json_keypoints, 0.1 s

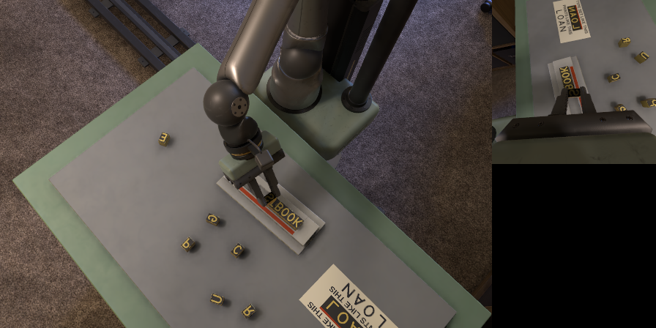R 398 234 948, 7 58 -81, 99 -12 0, 23. Base. Camera 602 386 1747, -25 -27 -93, -73 69 0
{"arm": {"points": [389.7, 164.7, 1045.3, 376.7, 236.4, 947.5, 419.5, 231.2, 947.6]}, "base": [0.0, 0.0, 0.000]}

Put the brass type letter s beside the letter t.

{"arm": {"points": [395.6, 151.3, 1034.3, 382.5, 220.3, 936.6, 402.6, 221.3, 936.6]}}
